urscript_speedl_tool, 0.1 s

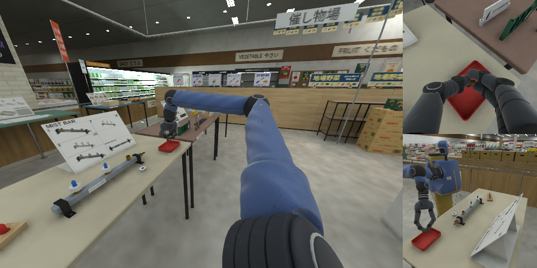R -248 370 922, -25 79 56, 91 0 40, 0, tips 0 -10 176, 15 5 176, -15 17 178. Camera 466, 0 36 93, 100 0 0

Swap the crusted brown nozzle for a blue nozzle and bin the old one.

speedl(in_tool([-0.050, 0.012, 0.071, 0.00, 0.00, 0.00]), a=5)
rq_move(255)
set_thumb([0.000, 0.000, 0.000])
set_index([0.000, 0.000, 0.000])
set_middle([0.000, 0.000, 0.000])
